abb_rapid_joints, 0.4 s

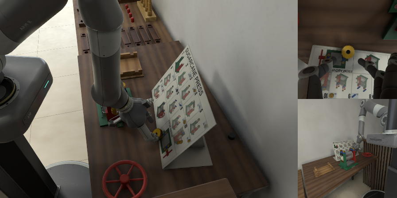R joints -2 47 14 139 22 -42 -97, 496 135 82, 49 15 -86, -28 96 1, 64, tips 0 -45 176, 30 123 159, 0 43 178, -30 122 159. Torso joints 886. Base. Camera 532 -427 845, -6 68 -73, 100 9 0
MoveAbsJ [-2.1,47.1,14.4,138.8,21.6,-42.5,-96.6], vmax, fine, tool0;
g_MoveTo 64.1;
Set_thumb [0.0,-44.6,175.9];
Set_index [30.3,122.9,158.7];
Set_middle [0.0,42.8,177.9];
Set_ring [-30.3,122.2,159.3];
Set_torso [885.7];
Set_base [0.0,0.0,0.0];

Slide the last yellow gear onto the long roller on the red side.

MoveAbsJ [-6.9,49.2,13.4,136.5,30.0,-41.9,-95.2], vmax, fine, tool0;
g_MoveTo 64.0;
Set_thumb [0.0,-44.5,175.6];
Set_index [30.3,125.4,156.2];
Set_middle [0.0,42.9,177.8];
Set_ring [-30.3,125.2,156.4];
